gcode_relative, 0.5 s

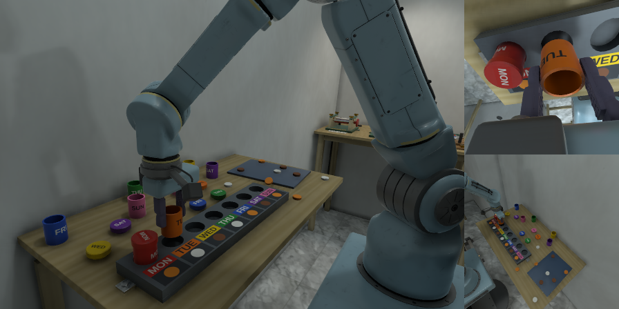R 436 267 80, 1 0 -100, 0 -100 0, 38. Base. Camera 73 586 343, 54 -79 -28, -82 -57 3

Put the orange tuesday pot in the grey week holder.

G91 G1 X-0.8 Y-0.1 Z-22.4 A0.0 B0.0 C0.0 S33.0
